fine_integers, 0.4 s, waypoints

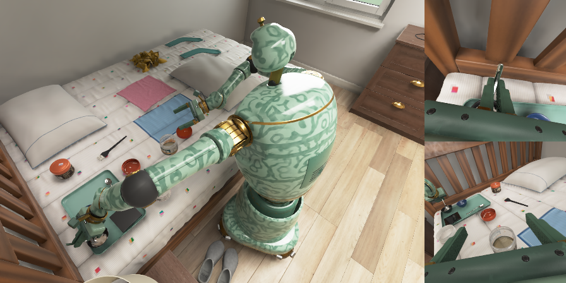R 502 213 211, 35 88 -32, 93 -37 0, 110. L 311 806 98, -1 77 -64, 100 2 0, 7. Base. Camera -158 587 923, 48 -44 -76, -65 -76 2
50204,21275,21112,-17613,-11858,-12674,10982,31099,80622,9758,-16866,-17165,-7895,671,0,0,0

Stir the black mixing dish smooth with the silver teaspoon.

50226,21267,21096,-17618,-11857,-12675,10982,30192,80665,9250,-15954,-18778,-6605,0,0,-1,1
